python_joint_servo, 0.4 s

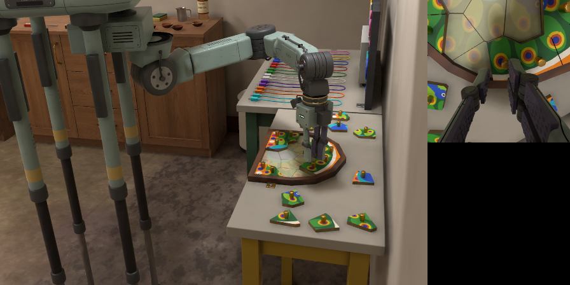R joints -30 96 85 108 -97 -93 -20, 663 -193 67, 0 0 -100, 84 54 0, 24. Torso joints 612. Base. Camera 447 -1404 707, -4 90 -44, 100 2 -5
arm.servo_j([-0.530, 1.670, 1.482, 1.880, -1.692, -1.624, -0.354])
arm.gripper.move(0.024)
torso.move(0.612)
base.move(0.000, 0.000, 0.000)

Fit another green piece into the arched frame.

arm.servo_j([-0.298, 1.700, 1.501, 1.838, -1.713, -1.603, -0.780])
